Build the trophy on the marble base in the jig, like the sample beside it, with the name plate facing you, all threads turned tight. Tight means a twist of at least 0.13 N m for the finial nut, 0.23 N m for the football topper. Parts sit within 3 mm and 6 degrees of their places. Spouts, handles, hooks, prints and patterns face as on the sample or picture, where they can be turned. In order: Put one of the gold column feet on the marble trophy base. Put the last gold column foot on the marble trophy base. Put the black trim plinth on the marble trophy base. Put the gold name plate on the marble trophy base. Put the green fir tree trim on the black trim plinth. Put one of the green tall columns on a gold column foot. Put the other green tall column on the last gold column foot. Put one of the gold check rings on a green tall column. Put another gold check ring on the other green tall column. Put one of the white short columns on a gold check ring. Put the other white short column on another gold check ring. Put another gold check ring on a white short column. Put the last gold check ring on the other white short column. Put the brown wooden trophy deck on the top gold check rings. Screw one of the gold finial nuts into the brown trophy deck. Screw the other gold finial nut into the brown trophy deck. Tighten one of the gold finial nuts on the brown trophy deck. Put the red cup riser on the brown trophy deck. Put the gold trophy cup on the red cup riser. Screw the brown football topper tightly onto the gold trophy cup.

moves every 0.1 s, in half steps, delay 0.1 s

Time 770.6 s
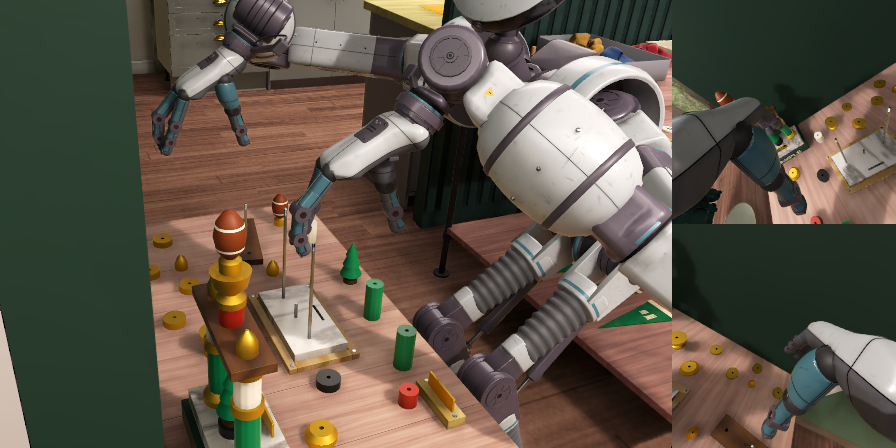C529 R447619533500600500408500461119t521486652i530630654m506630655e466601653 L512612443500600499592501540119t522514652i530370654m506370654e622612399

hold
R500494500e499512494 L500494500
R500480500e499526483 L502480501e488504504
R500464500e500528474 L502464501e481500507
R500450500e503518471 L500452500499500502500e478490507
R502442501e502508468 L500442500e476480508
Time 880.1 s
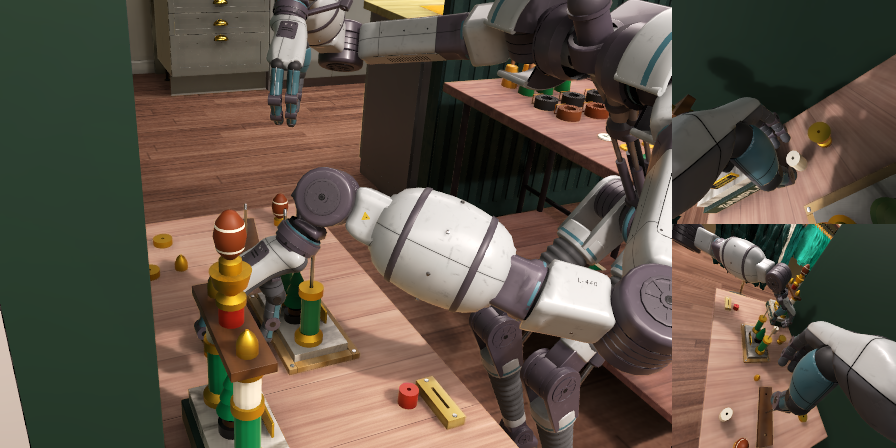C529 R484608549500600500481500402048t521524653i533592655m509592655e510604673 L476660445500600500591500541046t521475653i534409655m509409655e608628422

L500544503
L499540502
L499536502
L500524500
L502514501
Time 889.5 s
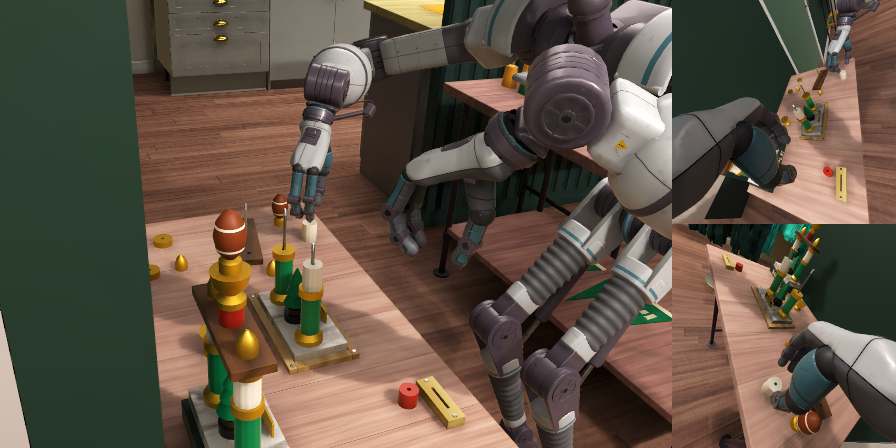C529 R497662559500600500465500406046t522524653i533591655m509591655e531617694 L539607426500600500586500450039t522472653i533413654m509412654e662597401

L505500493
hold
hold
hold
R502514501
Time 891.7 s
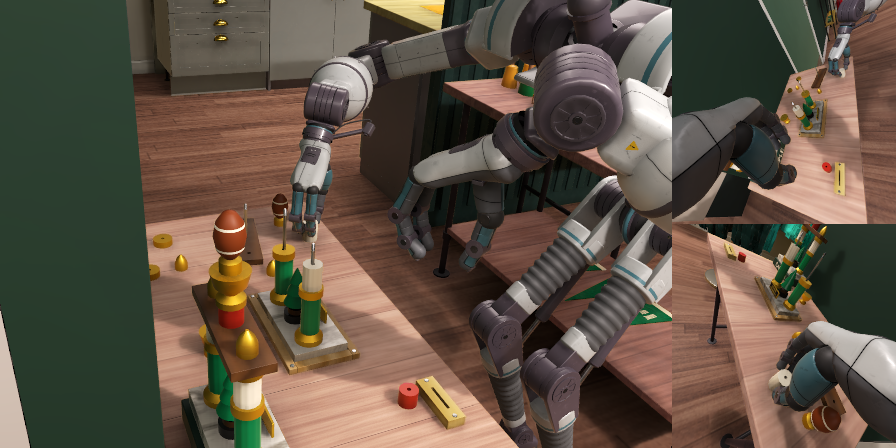C529 R497672559500600500465500406029t522532653i533582655m509580655e533621694 L541607425500600500586500449039t522472653i533413654m509412654e664596401

Rt499500500i500495500m500499500
Ri500494500m500500499
Rt500506498i500499499m500497498
Rt501512498i500498499m500494498
R500496500e498492503
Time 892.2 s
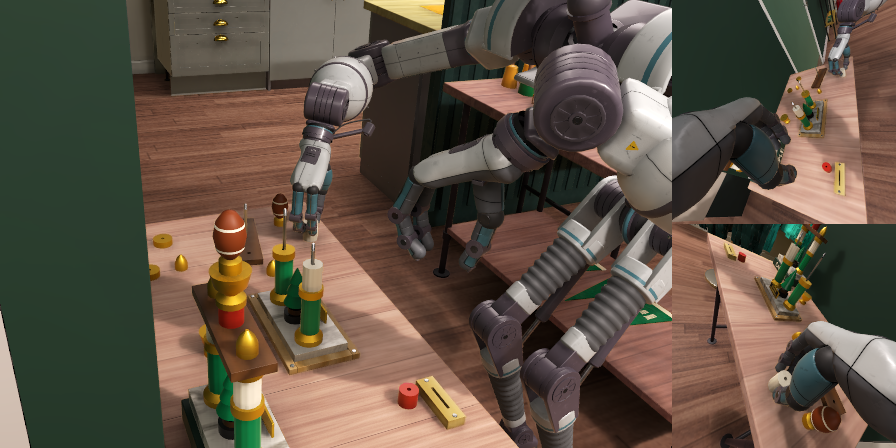C529 R497672559500600500465500406025t521533653i534578655m509578654e533621694 L541607425500600500586500449039t522472653i533413654m509412654e664596401

R500478500t501511498i499496499
R499458494m499493498
R494446474t501511497i499495498
R488442450 L500500500
R483438430t501512497
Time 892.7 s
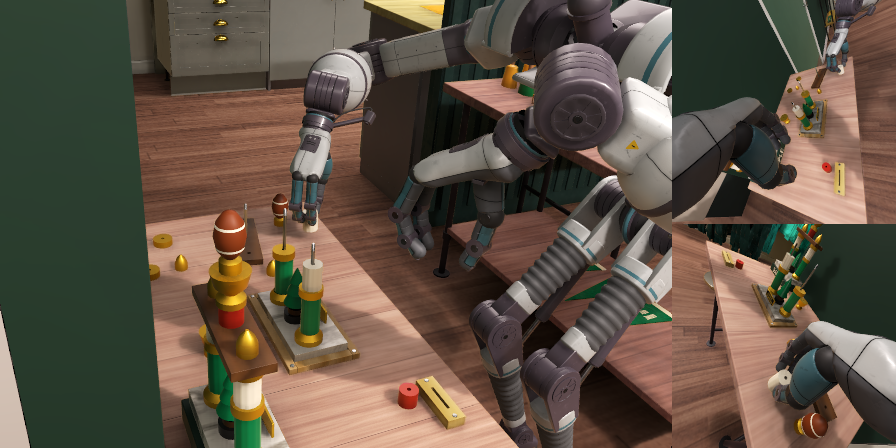C529 R496664556500600500465500406023t522534653i534578654m509578655e530619692 L541607425500600500586500449039t522472653i533413654m509412654e664596401

R481432416
R480430410
R480428410e438504400
R482430411
R480428410
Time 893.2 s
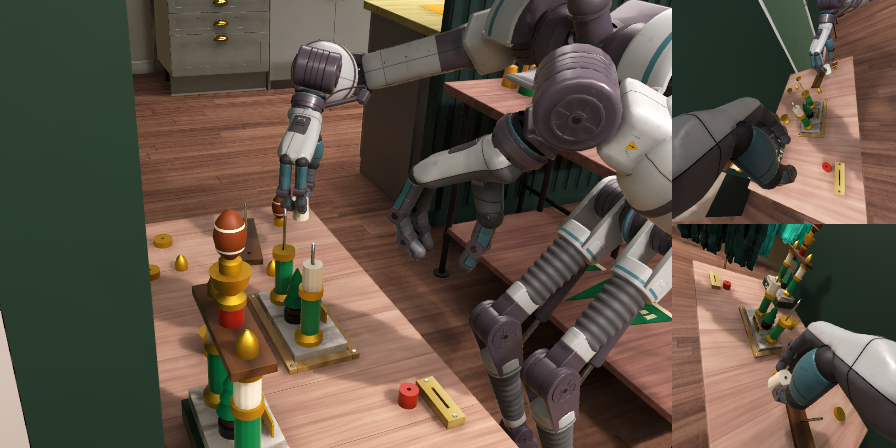C529 R491646534500600500465500406023t522535653i534578654m509578655e516624670 L541607425500600500586499449039t522472653i533413654m509412654e664596401

R480430410
R480430410
R480430410
R480428410
R480430413499502502500t500513497i499495499m500492497
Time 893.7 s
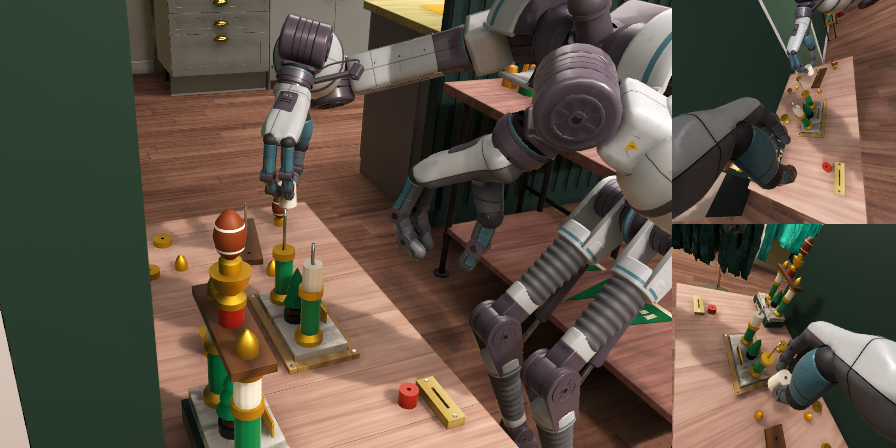C529 R486628511501600501465501406023t522535653i534578654m509578655e503620642 L541607425500600500586499449039t522472653i533413654m509412654e664596401

R482434417i499494499
R483450430t500515496e481464426
R487470445
R491498467i499494498m500492496
R496518485
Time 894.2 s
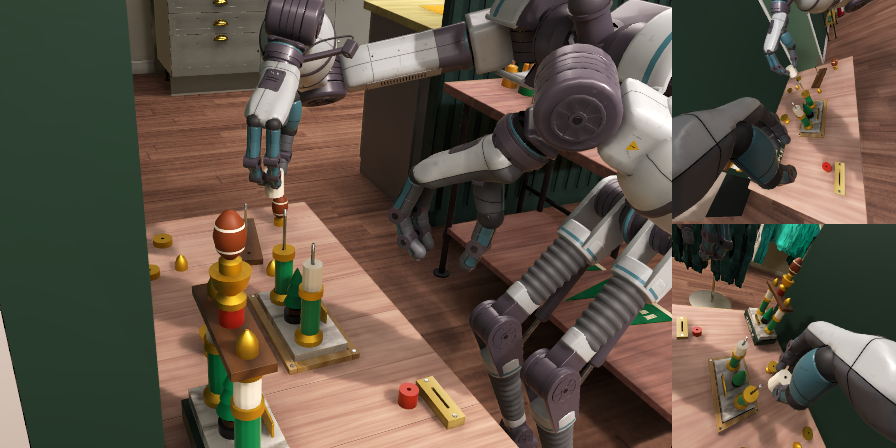C529 R482616493500600500464501407023t522535653i534578655m509578655e497611620 L541607424500600500586500449039t522472653i533413654m509412654e664596401

R498518496
hold
hold
hold
hold
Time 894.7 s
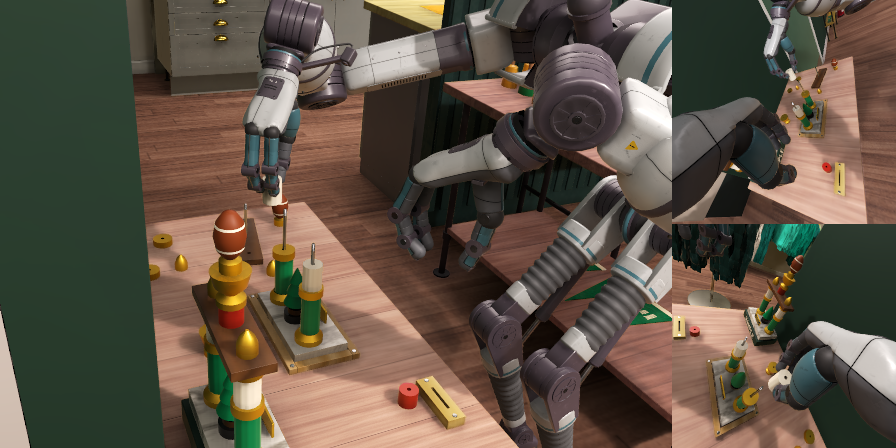C529 R481618492500600500464500407023t522535653i534578654m509578654e497613619 L541607425500600500586500449039t522472653i533413654m509412654e664596401

hold
R515506503
R528512505499500502500
R529514503
R519512504
R509516501
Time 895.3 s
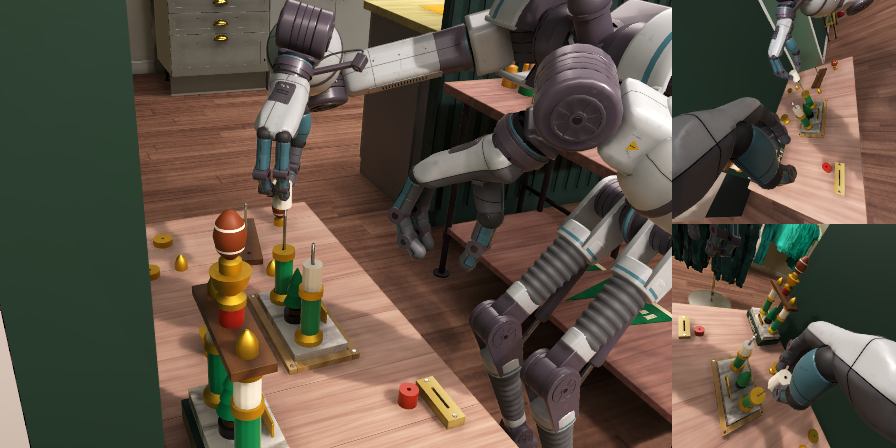C529 R486620492499600499464499407023t522535653i534578654m509578654e498614620 L541607425500600500586500449039t522472653i533413654m509412654e664596401

R503518500
R500512500
hold
hold
hold
R498520499
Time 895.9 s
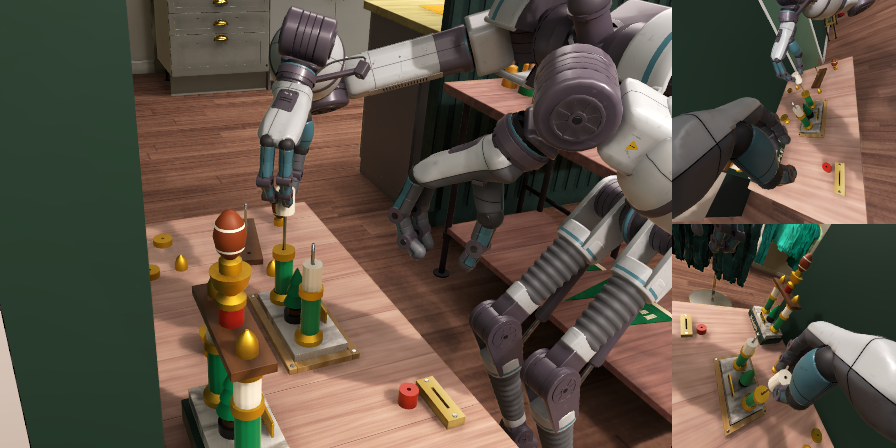C529 R487623493499600500464499407023t522535653i534578654m509578654e499616621 L541607425500600500586500449039t522472653i533413654m509412654e665596401

R498540499
R500560500
R500562500
R500558500
R500546500e508518513
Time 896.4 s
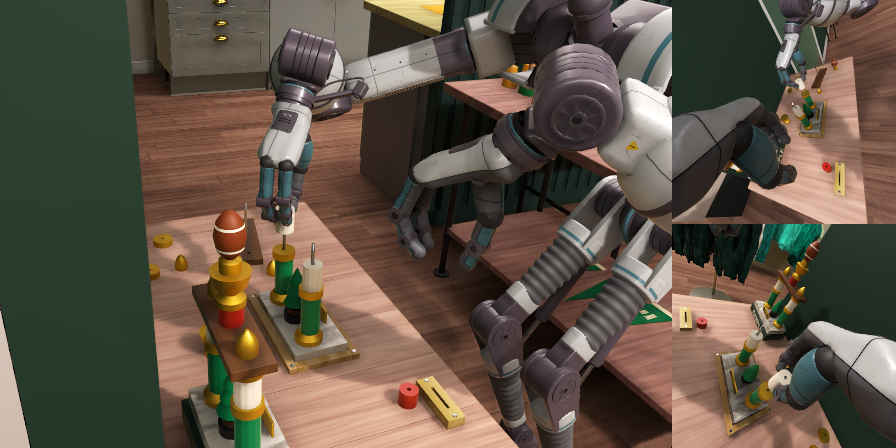C529 R487633492499600500464499407023t522535653i534578654m509577654e501622623 L541607425500600500586500449039t522472653i533413654m509412654e665596401

R500534500
R500524500
R500514500
hold
hold
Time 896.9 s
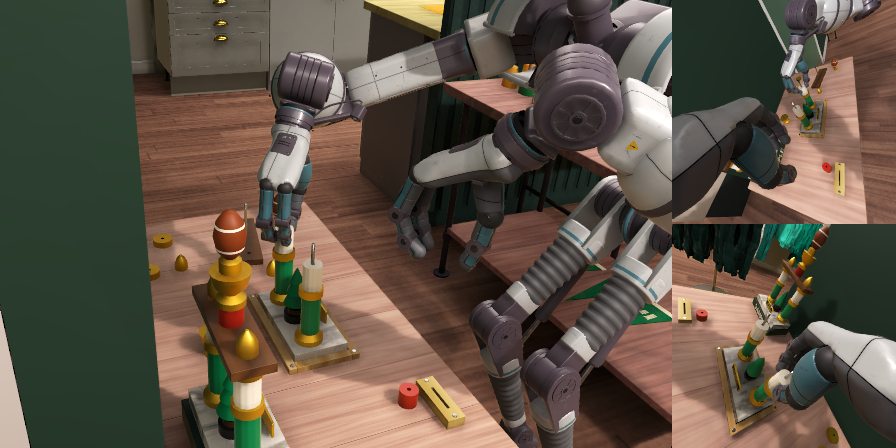C529 R487641493499600500464499407022t522535653i534578654m509577654e502625625 L541607425500600500586500449039t522472653i533413654m509412654e664596401

R500502500t500507498i499497499m500496498
R500500500t500499500i500499500m500499500
Ri500501500m500501500
hold
R500500500t500500499i500501500m500501500
R500496500t500499500i500501500m500501500
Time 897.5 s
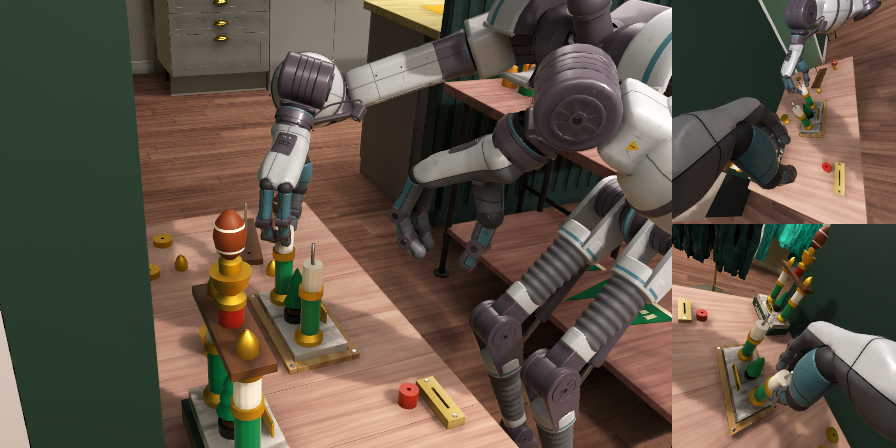C529 R487641493499600500464499407026t522533653i534579654m509579654e502625625 L541607425500600500586500449039t522472653i533413654m509412654e664596401

R497492500t500495500i500506500m500506500
R492488501500498500500t500492500i500510500m500512500
R477498508500496500500t500490500i500512500m500513500
R458512515500494500500t500491500i500511500m500511500
R437528524500494500500t500496500
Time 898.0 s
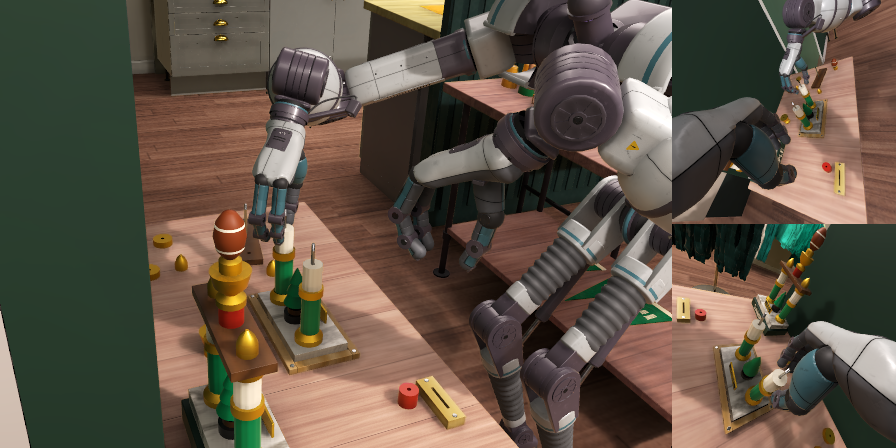C529 R484640494499600500466499406047t522524653i534590655m509591654e502624625 L541607425500600500586500449039t522472653i533413654m509412654e664596401

R421536530500492500500i500503500
R411538533500490500500
R407538532500490500500
R407540532500490500500
R408540533500488500500
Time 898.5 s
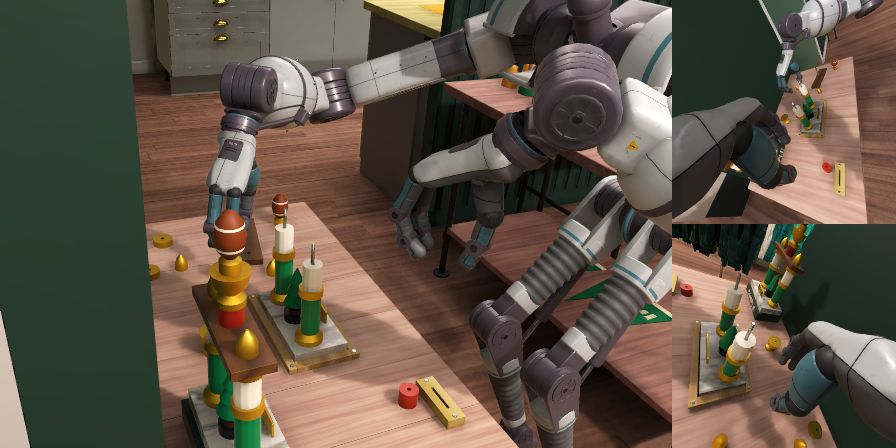C529 R463649501499600500474500404054t522521653i534595655m510596654e503624630 L541607425500600500586500449039t522472653i533413654m509412654e664596401

R408540533500488500500
R407538532500490500500e496492495
R407540532500490500500
R408538533499490502500
R415538531499490502500
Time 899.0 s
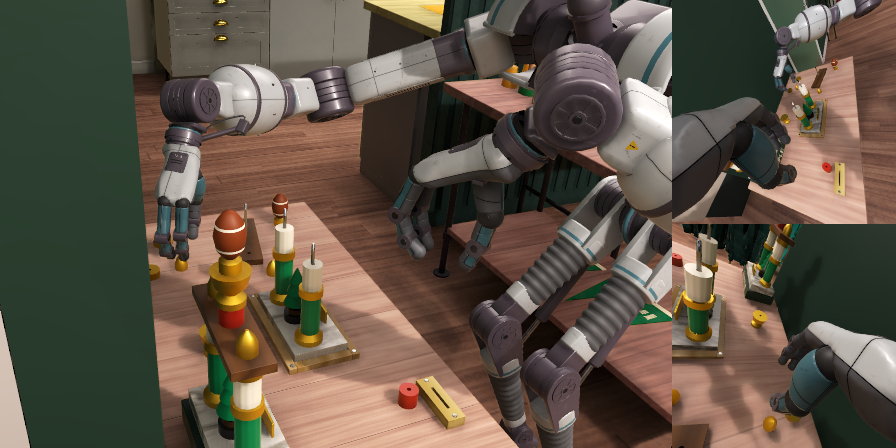C529 R439660510501600500484500401054t522521653i534595655m510596654e502623629 L541607425500600500586500449039t522472653i533413654m509412654e664596401

R423534527502492501500
R439526521502494501500
R458516515499496502500
R479508509499498502500
R493502503
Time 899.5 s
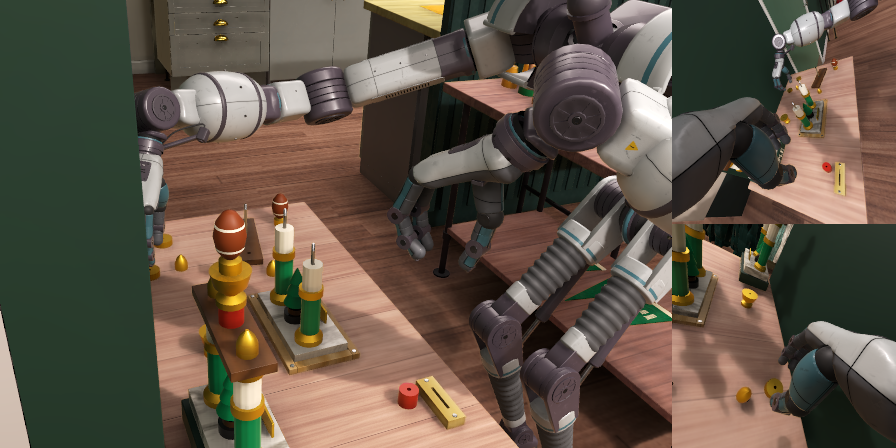C529 R423667516501600499490499401054t522521653i534595655m510596654e501622621 L541607425500600500586500449039t522472653i533413654m509412654e664596401

R500500500502500501500
R501500498
hold
hold
hold
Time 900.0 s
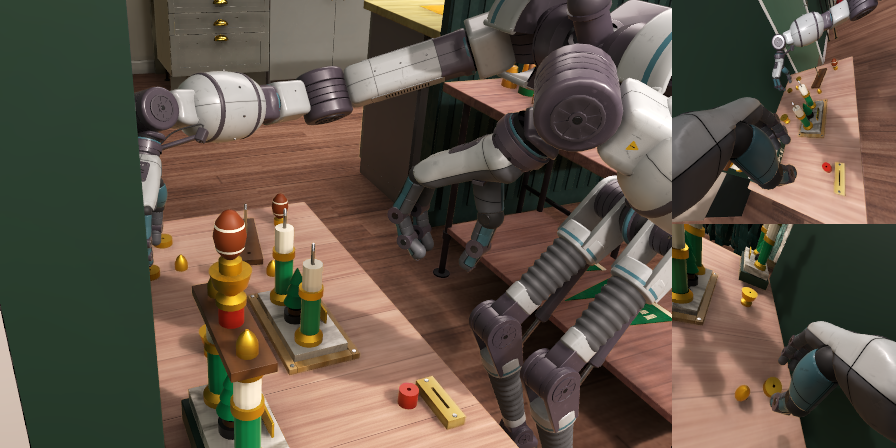C529 R423667516500600500490500401054t522521653i534595655m510596654e501622621 L541607425500600500586500449039t522472653i533413654m509412654e664596401

R500516503497500500500
R501534506494500501500
R501548506
R499544502
R501536498
R501524498
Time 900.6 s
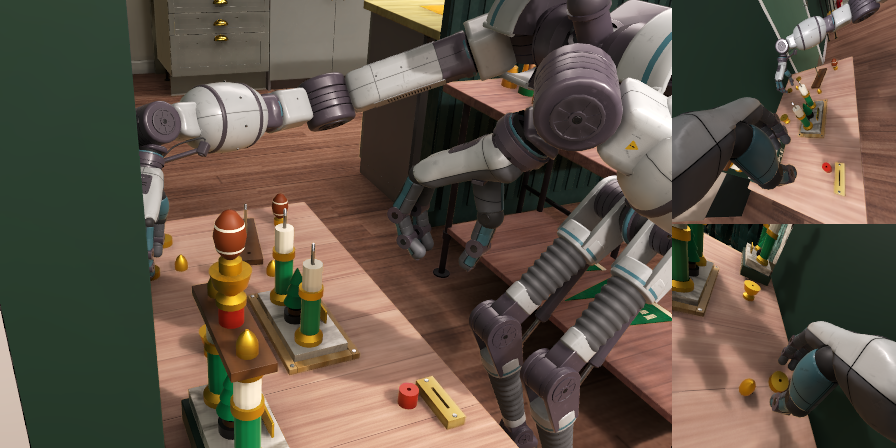C529 R423675517500600498490498401054t522521653i534595655m510596654e502626621 L541607425500600500586500449039t522472653i533413654m509412654e664596401

R500512500e500500503
Re498496503
hold
Rt499499500
Rt499502500i500498500m500498500
Rt500505500i500495500m500495500
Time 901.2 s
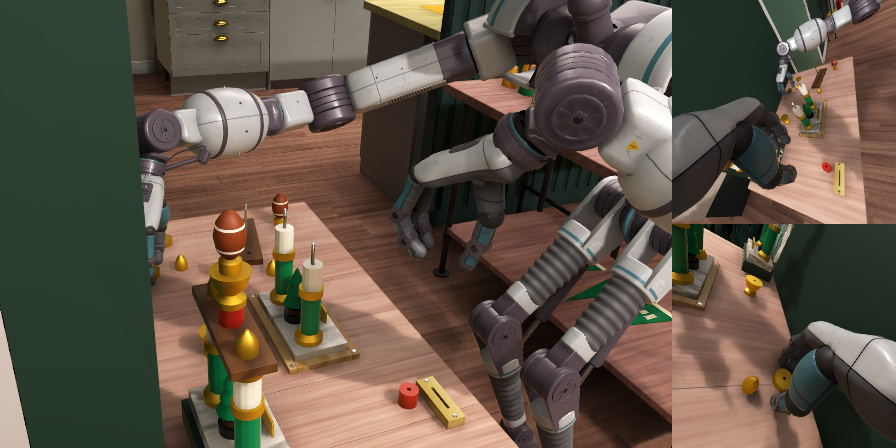C529 R423678516500600498490498401054t522521653i534595655m510596654e503626621 L541607425500600500586500449039t522472653i533413654m509412654e664596401

hold
Ri500495500m500495500
Rt500504500i500495500m500495500
Rt499504500i500495500m500495500
Rt499505500i500495500m500495500
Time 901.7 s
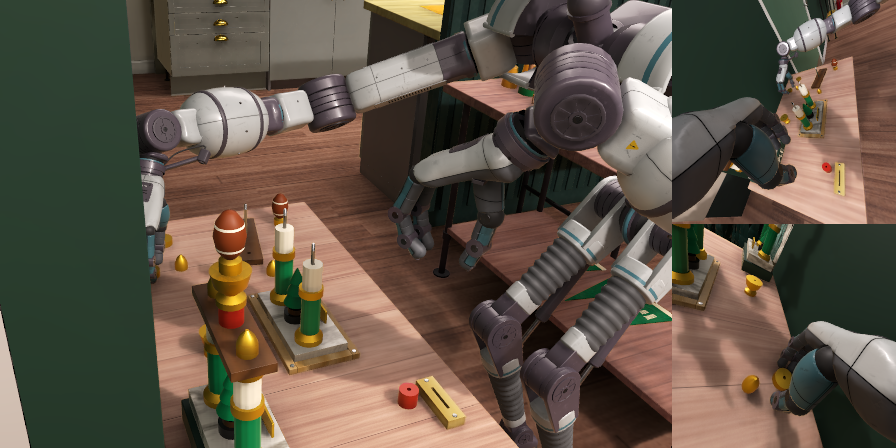C529 R423678517500600498490498401045t522524653i534588655m509589654e502626621 L541607425500600500586500449039t522472653i533413654m509412654e664596401

Ri500495500m500495500
Rt500505500i500495500m500495500
Rt500506500i500495500m500495500
Rt500506500i500495500m500495500
Rt500502500i500495500m500495500
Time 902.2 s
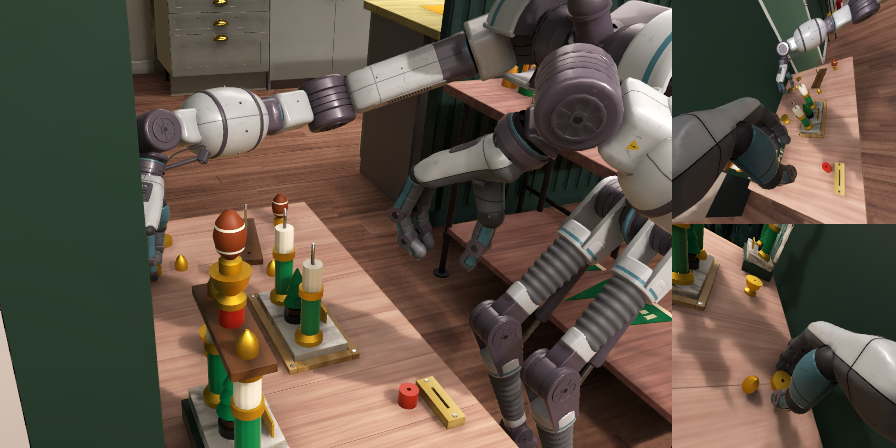C529 R423677517500600498490498401034t521526654i534581655m509581655e502626621 L541607425500600500586500449039t522472653i533413654m509412654e664596401

Rt500506499i499499499m499499499
Rt501512497i499497498m499497498
R500506500t501518496i499495498m499495497
hold
R501500498i499493499m500494498
